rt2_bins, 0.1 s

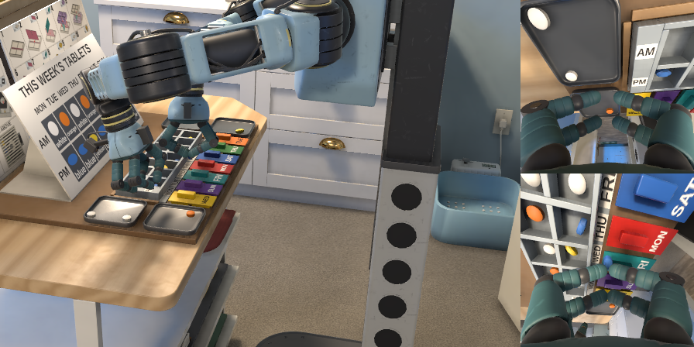R 334 54 832, -7 26 -96, -97 -23 1, 1, tips 19 -7 110, 19 10 110, -19 7 108, -19 -7 109. L 366 211 835, -36 3 -93, -10 -99 1, 13, tips 19 15 109, 19 -15 109, -19 -14 109, -19 14 109. Base. Camera -85 1421 1492, 17 -88 -43, -98 -21 3

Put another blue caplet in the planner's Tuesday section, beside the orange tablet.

0 138 135 127 128 128 121 255 128 128 128 128 128 128 128 128 128 128 128 128 128 137 126 129 128 113 225 128 128 128 128 128 128 128 128 128 128 128 128 128 128 128
